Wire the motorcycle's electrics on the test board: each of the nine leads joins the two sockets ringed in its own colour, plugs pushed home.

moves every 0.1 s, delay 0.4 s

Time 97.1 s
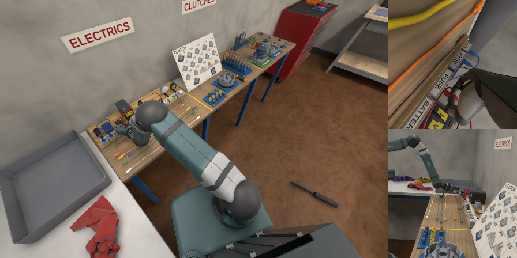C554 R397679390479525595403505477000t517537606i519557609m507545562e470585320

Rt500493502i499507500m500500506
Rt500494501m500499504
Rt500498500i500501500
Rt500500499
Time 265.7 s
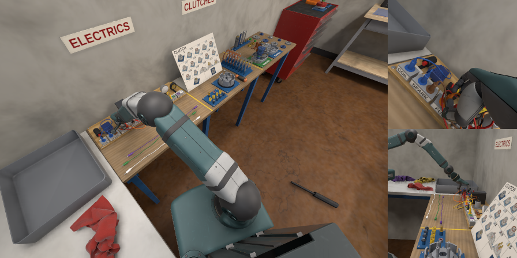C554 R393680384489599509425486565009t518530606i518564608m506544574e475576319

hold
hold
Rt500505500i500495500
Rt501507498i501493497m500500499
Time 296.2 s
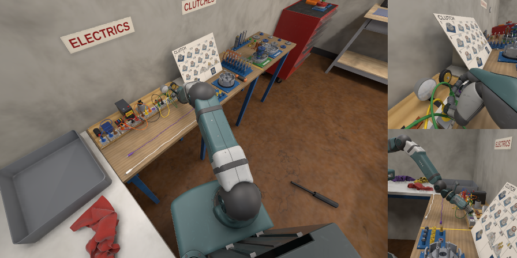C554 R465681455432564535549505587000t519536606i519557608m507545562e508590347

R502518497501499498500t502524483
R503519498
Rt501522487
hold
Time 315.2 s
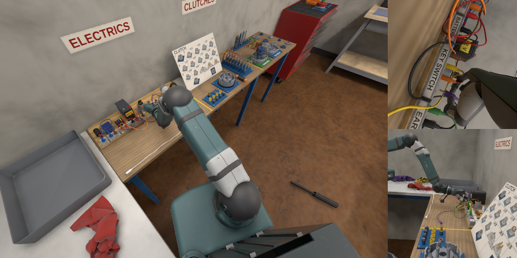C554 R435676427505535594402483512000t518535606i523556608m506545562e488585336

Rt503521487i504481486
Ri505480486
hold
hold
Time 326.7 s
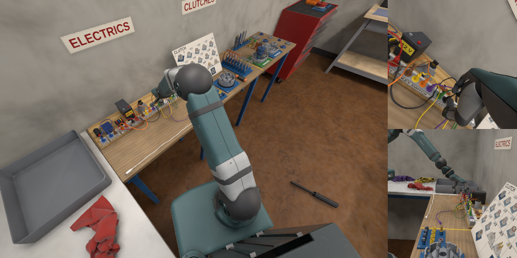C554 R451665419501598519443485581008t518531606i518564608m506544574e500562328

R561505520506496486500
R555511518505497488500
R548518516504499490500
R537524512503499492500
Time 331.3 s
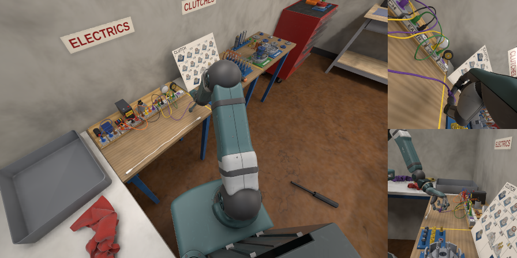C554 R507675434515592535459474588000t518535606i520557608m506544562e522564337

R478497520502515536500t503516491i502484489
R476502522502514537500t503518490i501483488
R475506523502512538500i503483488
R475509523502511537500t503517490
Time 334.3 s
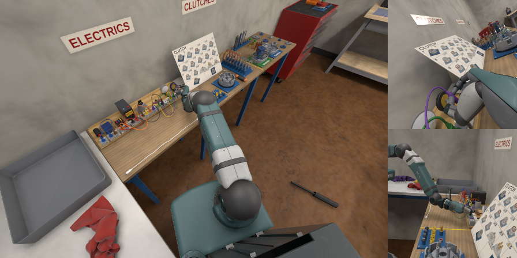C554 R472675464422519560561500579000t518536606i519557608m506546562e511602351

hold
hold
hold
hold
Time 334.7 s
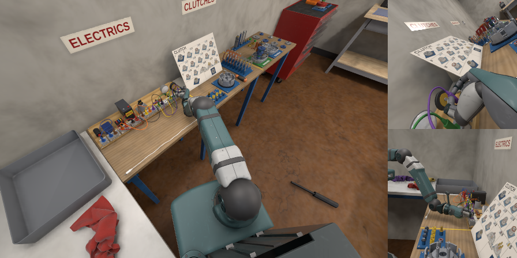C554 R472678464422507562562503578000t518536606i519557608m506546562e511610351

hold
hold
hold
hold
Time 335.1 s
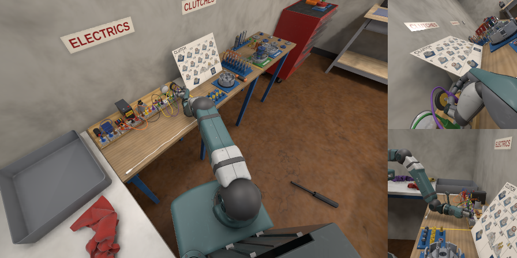C554 R472678464422507562562503578000t518536606i519557608m506546562e511611351

hold
R501500500501500500500
hold
R500503500501500500500
R500506500500500499500
R501505499498500497500
R502503499496500495500
R501501499497500496500
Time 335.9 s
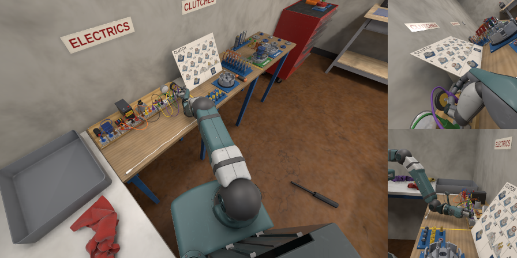C554 R472678464422506562562502578000t518536606i519557608m506546562e511611352

hold
hold
Rt500508496i502491493m500499500
Rt501510495i503489492
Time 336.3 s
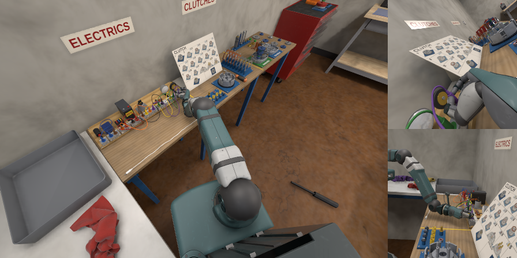C554 R473679464422511562562502578001t518536606i518557608m506546562e511611352

Rt500507497i502491494
Rt501510495i503488492
R501502499t502517491i504483488m500500501
R501504499500500499500t503520488i505481485
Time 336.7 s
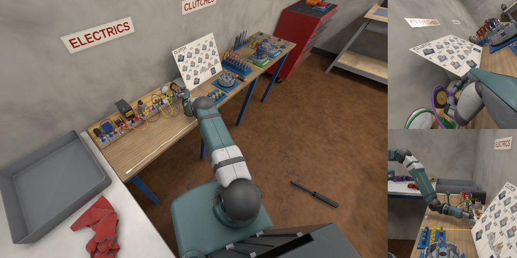C554 R473680464422513561562501578001t518535606i518557608m506546562e511610352

R500508499501500499500t503522486i505478482
R500513499502500498500t503524483i506476479
R501514499502500498500m500500499
R502515498502500498500
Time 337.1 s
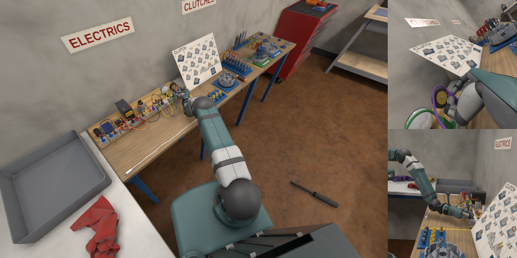C554 R473680463422513561562501578000t518536606i519557607m506545562e511610352

R502515498501500498500
R502515498t502524482i505476481
hold
R501513498
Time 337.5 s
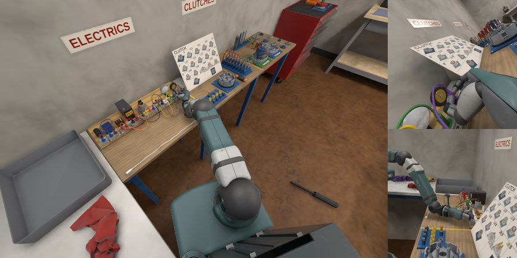C554 R472682464422513561562497579000t520537605i519557607m506545563e511614352

R501509498497500502500
R501505498496500503500
hold
R501505499
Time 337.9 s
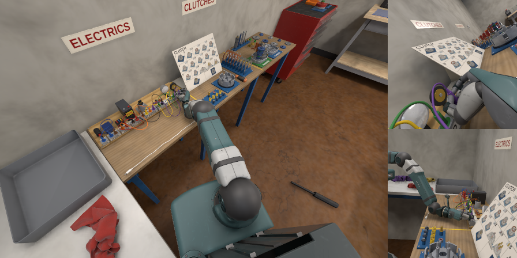C554 R473683464422513562561494579000t520537606i519556608m506545562e511616353

hold
hold
R501503499t501517489i503483488
R501499499t500504498i501495498
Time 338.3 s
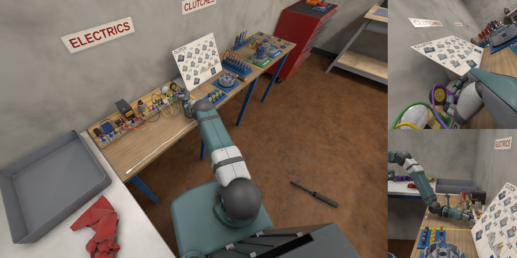C554 R473683464422514561562496579000t520537606i519556608m506545562e511614352

R505489496t500498500i500501500
R511477491499501500500t500496500i499503500
R519465482499501491500t500495499i499507499m500500501
R525465473499501481500m500499506
R525471469498498471500t499498500
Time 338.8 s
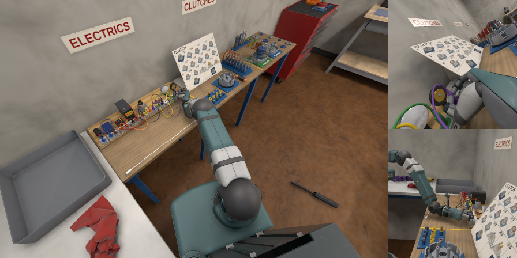C554 R473682463422514561562497579000t519536607i519557609m506545562e511613352

R520479467496495464500i500501500m500500506
R518486467495493461500m500500506
R517492468495490460500m500500506
R515495470495488461500
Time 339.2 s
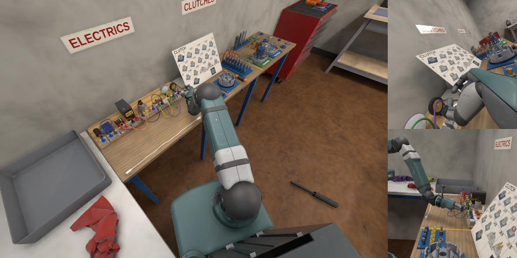C554 R482670454427530562561487578008t519531606i518563608m506544565e514593349

R514497471494486462500m500500502
R514498471494484462500
R515499471493483463500
R515501471493481465500
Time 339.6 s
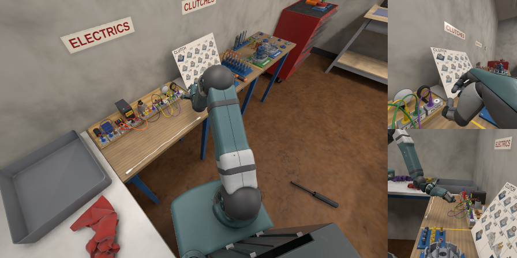C554 R491666440450570551537464585008t518531606i518563608m506544573e518571341

R515504471493480466500
R515509471493479468500
R515514473493479471500
R513520477494481476500
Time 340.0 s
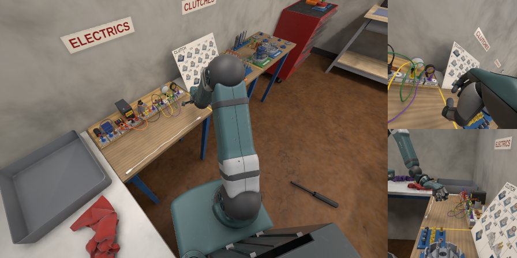C554 R499666427486592536494463593008t518531606i518563608m506544574e521558332

R510525481495484481500
R506526488497490489500
R504522493498496495500
R502513497
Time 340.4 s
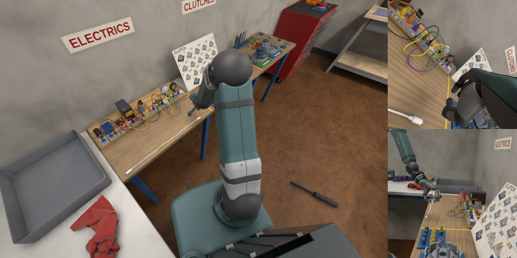C554 R506671414519594527453485587008t518531606i518563608m506544574e522552326

hold
R500500500500500500500
hold
R500500500
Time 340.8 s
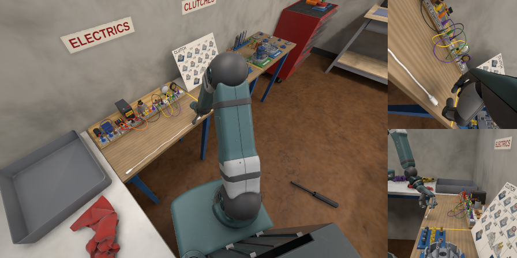C554 R509681409530592526441496581008t518531606i518563608m506544574e522556330

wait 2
R501511499
R502522498
R501526499t499500501
R501525499
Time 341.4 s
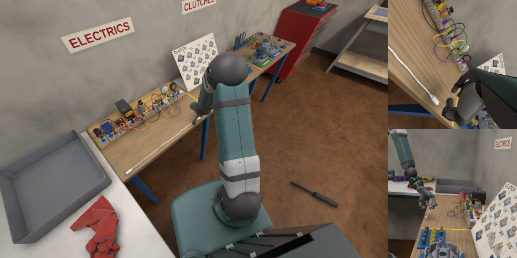C554 R509681409530592526441496580008t518531606i518563608m506544574e522556330

R501520499t499500500
R500515499
R500508499
hold
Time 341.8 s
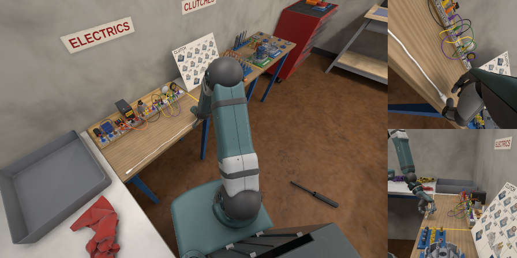C554 R510690408530592526441497581008t518531606i518563608m506544574e521561334

Ri499500500
hold
Rt500504500i500495500
hold
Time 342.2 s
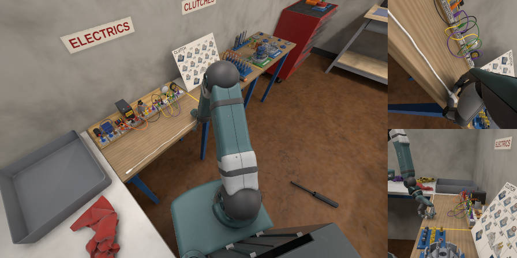C554 R510695408530592526441496581007t517531606i518563608m506544574e520566338

hold
Rt501502501i501496501
Rt501497501i501496501
Rt501500499i501497499
Rt501509494i501491494m500500498
Rt502518490i503485490m500500497
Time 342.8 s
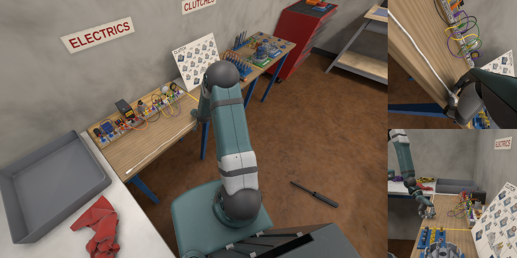C554 R510695408530592526441496581002t517535606i518560607m506544574e520566338

Rt502519489i503484489m500500497
Rt503520489i504482489m500500497
Rm500500497
Rm500500497
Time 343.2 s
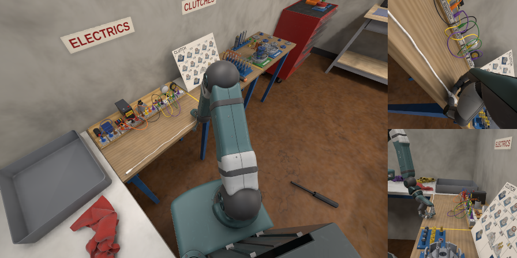C554 R510695408530592526441496581001t518534605i519557607m506544574e520566338

Rm500500497
R501500500
R501490501500501501500i504482488m500500497
R501476501500503503500
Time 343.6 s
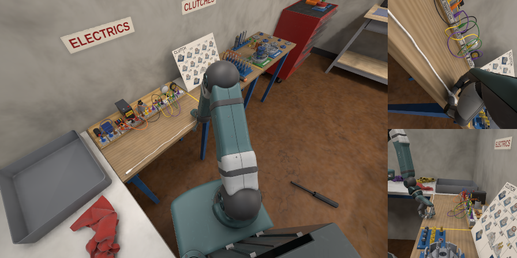C554 R510695408530592526441496581000t518535606i519557607m506544570e520566338

R503463501502510509500t501516490i503485490m500500497
R504455503503517516500t500511494i502489493m500500497
R503453507503521522500t500507496i502492495
R501456511504523526500m500501498
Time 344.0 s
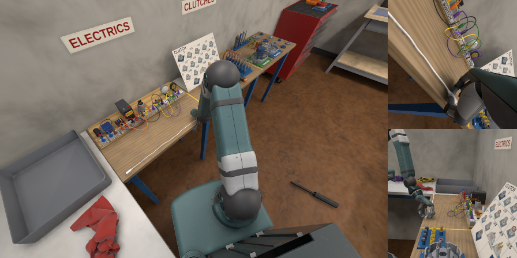C554 R510693408529592526441496581000t518536606i518557608m506544566e521564337

R495465518505523528500
R489474526505522529500t501509495i501491494m500501500
R485485531504520530500t501511494i501489493
R482492533504519531500t502513493i502487492
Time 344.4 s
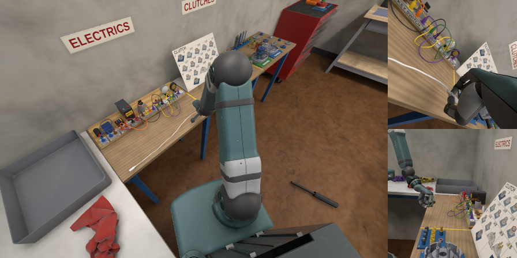C554 R510676410514596524463482591000t518536606i518557608m506544563e524553328

R481496533505517532500t502515491i503485490
R480499533505516533500t502517490i504484489
R480502533504515534500t502518489i504482488
R480504534503514535500i504482487
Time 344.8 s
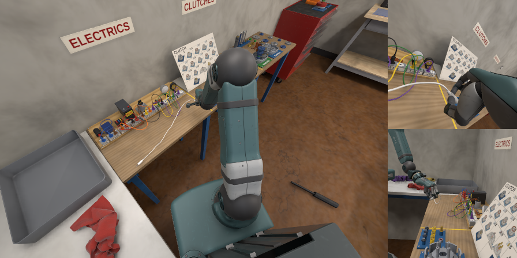C554 R505664420481593532506469595000t518536605i519557608m506545562e524552326

R479506536503512535500
R479509539503511535500
R480513541502509533500
R481515540502507529500
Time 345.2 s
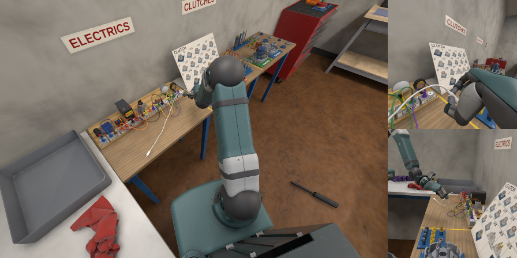C554 R495662435449573546543475587000t518537605i519557607m506545562e521562335

R484515536502505521500
R487515531501503513500
R491513525500501507500
R494510518
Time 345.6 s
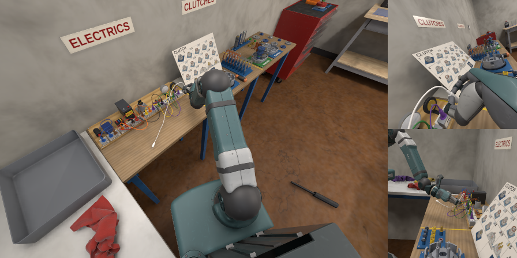C554 R485664453429539558563500577000t517537605i519557607m506545562e517579345

R497506510
Rt502516491i503483488
Rt502512494i503487491m500500499
Rt501508497i501490494
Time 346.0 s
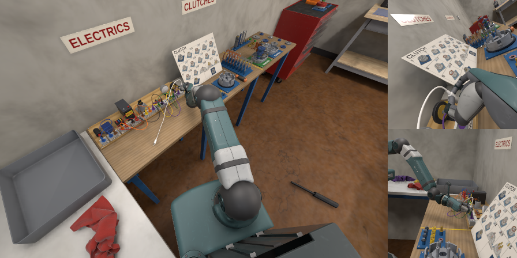C554 R479670467424521562565514575000t517537605i519557607m506545562e514597350

Rt501507497i501491495
hold
Rm500500501
hold
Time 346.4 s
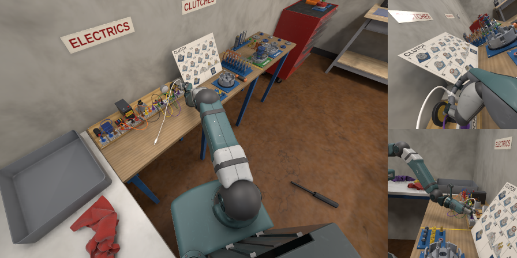C554 R478672469424521562565514575000t517537605i519557608m506545562e514600351

hold
hold
R500501500501500500500
R501507499503500502500
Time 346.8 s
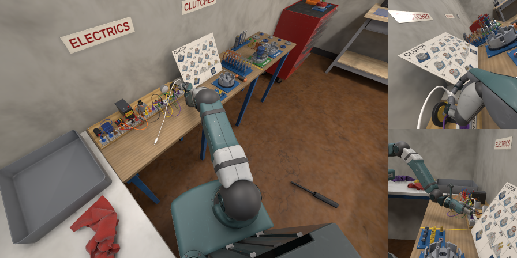C554 R478672469424521562565514575000t517536606i518557608m506545562e514600351

R501513498506500503500
R501515498506500504500
R500513498505500503500
R500507499503500502500
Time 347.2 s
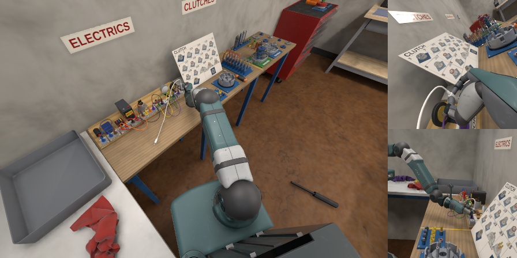C554 R478672469424520562565513575000t517536606i518557608m506545562e514601351

hold
hold
hold
hold
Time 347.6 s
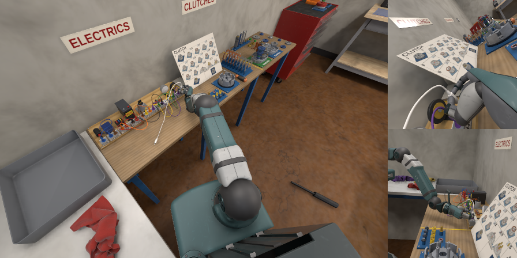C554 R478677468424511564565510576000t517536606i518557608m506545562e513608352

hold
R501500499502500500500
R501500499503500501500
R500503500502500501500
R499506500
R499505500500500498500
R499502500499499496500
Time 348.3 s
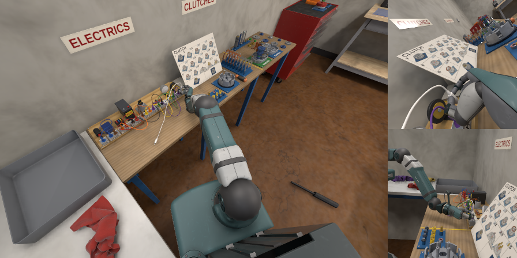C554 R478677468424510564565509576000t517536606i518557608m506545562e513610352

R499501499499499495500
R498501499499499495500
R499503500
R500504500t501509496i502489492
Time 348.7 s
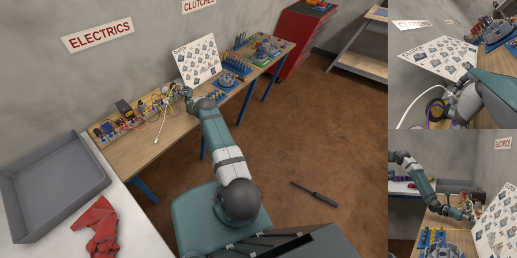C554 R478679468424509564565508576000t517536606i518557608m506545562e513612352

R500505500t501511495i503487491
Rt502513493i504485489
R500504500t502515492i504484488
Rt502517491i504482487
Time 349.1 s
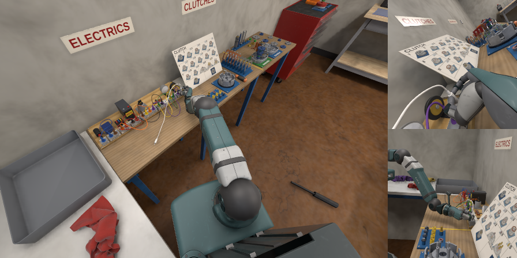C554 R477679468424515563564505576000t518536606i518557608m506545562e513611352

Rt502518490i504481485
hold
Rt502517490i504481485
hold
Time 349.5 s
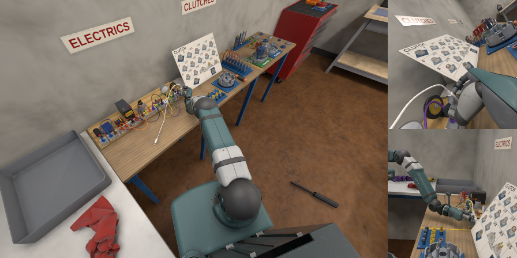C554 R477680468424515563564505576000t518536605i518557608m506545562e513612352

R500500500
hold
hold
hold
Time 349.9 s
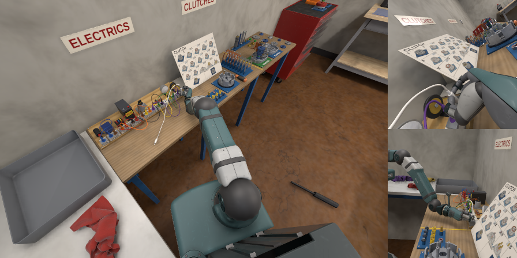C554 R477680468424514563564505577000t518537605i519557608m506545562e513612352

Rt502514493i503483488
Rt501506497i501492495
Rt500499500i500501500
Rt500497501i500502500
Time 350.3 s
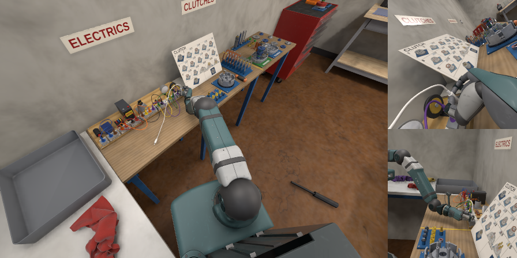C554 R477680468424515563564505577000t518537605i519557608m506545562e513612352

Rt500494501i500504500
R501501502
Rt500494502
Rt500494502
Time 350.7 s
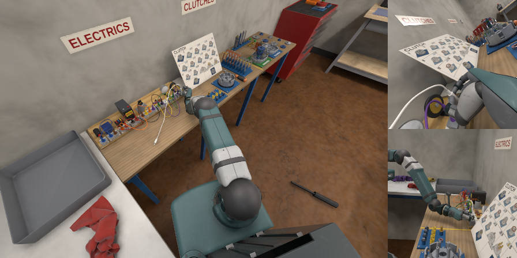C554 R477680468424515563564505577000t517537605i518559608m506545562e513612352

Rt500494503
R500498503t500493503
R500494504500500499500t500493504
R500491504499499492500t501493504
R499488505498497482500t502493504
R499490505496495474500
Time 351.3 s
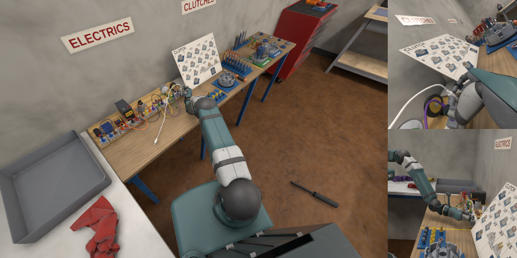C554 R477681468424515563564505577004t517535603i518562608m506545562e513612352

R501495504495494471500
R501498503495492470500t503496503
R501499502494491470500
R501500502494489470500t502498502
